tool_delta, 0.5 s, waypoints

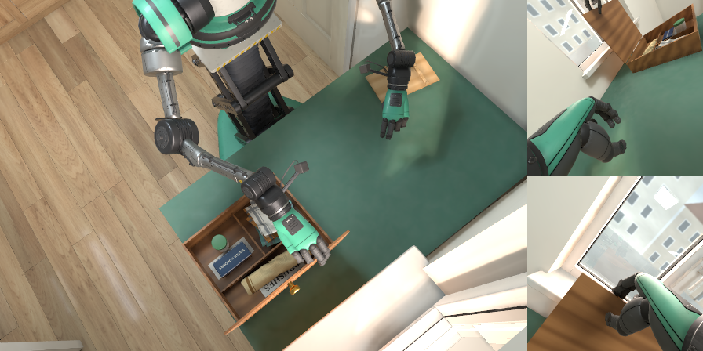R 1 1045 178, 28 88 -37, 55 -47 -70, 21, tips 15 29 124, 24 65 126, 6 65 125, -10 40 66, -21 39 60. L 233 1299 607, -3 97 -25, 14 25 96, 30, tips 15 -24 125, 24 -69 125, 6 -69 125, -10 -40 66, -21 -39 60. Base. Camera 2203, -11 93 34, 99 12 0

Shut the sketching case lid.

R500464480502500500485t501509498i499495499m500496499r500500496l501501496 L500500500500500500499t500500500i500500500m500500500r500500500l501500499 B500500500
